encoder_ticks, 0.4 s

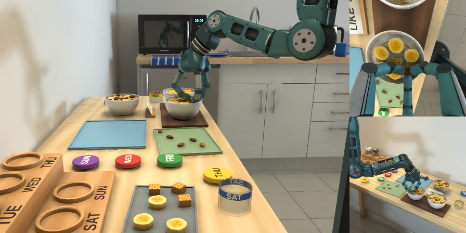R joints 32 -6 112 17 -67 155, 375 -151 889, 3 -1 -100, -99 15 -3, 13, tips 0 -15 136, 12 7 137, -13 8 136. Torso joints 790. Base. Camera 248 832 1109, 18 -95 -26, -98 -18 0
2415,1976,3320,2237,1286,3812,13,0,-15,136,12,7,137,-13,8,136,790,0,0,2048

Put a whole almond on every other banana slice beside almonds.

2413,1978,3348,2234,1256,3820,19,0,-18,136,15,9,137,-16,9,136,790,0,0,2048
